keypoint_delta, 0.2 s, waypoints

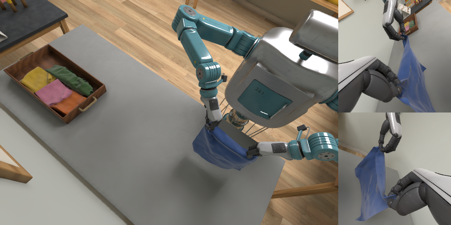R 246 670 324, 2 100 -8, 28 -8 -96, 0, tips 15 42 122, 21 55 124, 4 54 123. L 418 673 199, -8 100 0, 99 8 -7, 0, tips 16 -43 122, 20 -57 124, 4 -58 124. Base. Camera 1792, 10 87 48, 99 -12 0

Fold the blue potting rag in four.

R502498499501500500501500500t502508497i499492497m500499500 L501497497497499501506500500t501492497i500506498m500502499 B500500500
